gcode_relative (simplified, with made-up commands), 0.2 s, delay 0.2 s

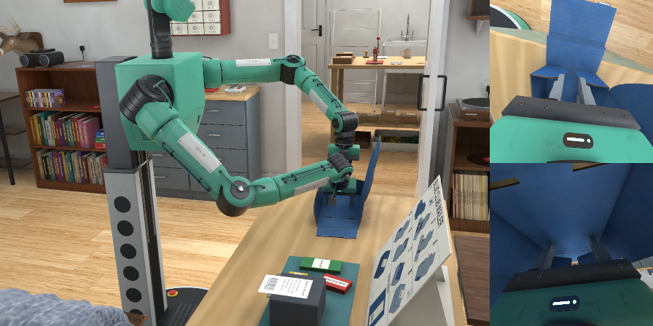R 656 21 848, 2 59 -81, -100 3 0, 70. L 663 111 904, -2 0 -100, 100 -2 -2, 29. Base. Camera 685 -1646 1563, -20 92 -32, 98 20 -4

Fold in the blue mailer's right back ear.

T1 G91 G1 X0.2 Y-16.3 Z14.1 A0.0 B0.0 C-0.5 S29.7
T2 G91 G1 X-1.5 Y0.0 Z-3.4 A0.0 B0.0 C0.0 S21.2
